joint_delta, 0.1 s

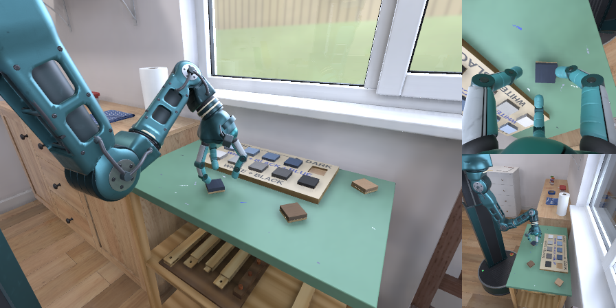R joints -50 11 113 -41 -107 -123, 360 230 808, 1 0 -100, -91 42 -1, 64, tips 0 -41 153, 35 20 153, -35 20 152. Torso joints 615. Base. Camera 275 -314 1107, 19 89 -41, 98 -22 -1

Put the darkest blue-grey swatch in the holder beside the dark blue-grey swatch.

R487491502490482523501t500500500i500500500m500500500 B500500500
